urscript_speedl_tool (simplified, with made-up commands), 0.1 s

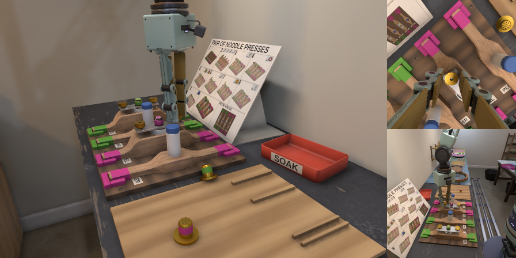R -54 229 708, 0 100 0, -42 0 -91, 35. Camera 329, -1 37 93, 100 3 0

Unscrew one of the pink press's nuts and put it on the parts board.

speedl(in_tool([0.000, 0.000, 0.000, -0.01, 0.00, 1.51]), a=5)
rq_move(204)
